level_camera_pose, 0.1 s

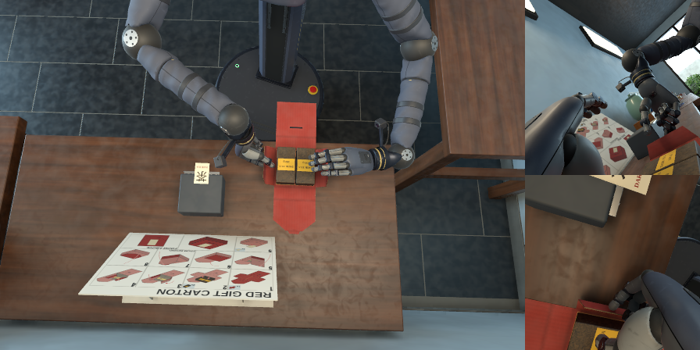R 11 1013 285, 72 61 -33, -55 79 25, 21, tips 15 22 124, 15 72 126, 6 44 74, -10 40 66, -22 39 60. L 163 974 273, -85 50 -14, 50 86 8, 96, tips 15 25 116, 21 -118 117, 4 -118 118, -12 -119 114, -28 -116 94. Camera 1075, 0 97 24, 100 0 0
R503753321572561467445579525021t500500500i500500500m500500500r500500500l500500500 L541744318415550486550586508096t500500500i500500500m500500500r500500500l500500500

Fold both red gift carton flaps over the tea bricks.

R508750321574559467447581525020i500498499m500500499l501500499 L535741319415550486549587508096t499499501r500501500
